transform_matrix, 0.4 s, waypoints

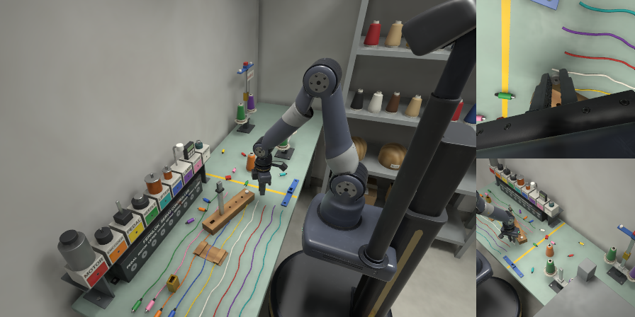R 380 -21 77, 1 0 -100, -52 85 0, 15. Base. Camera 125 785 830, 34 -75 -57, -92 -40 -2
matrix: -0.855 -0.519 0.006 0.380 -0.519 0.855 0.003 -0.021 -0.007 -0.001 -1.000 0.077; gripper: 0.015
base: 0.000 0.000 0.000

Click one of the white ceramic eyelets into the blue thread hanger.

matrix: -0.954 -0.301 0.005 0.304 -0.301 0.954 0.000 -0.047 -0.004 -0.001 -1.000 0.043; gripper: 0.000
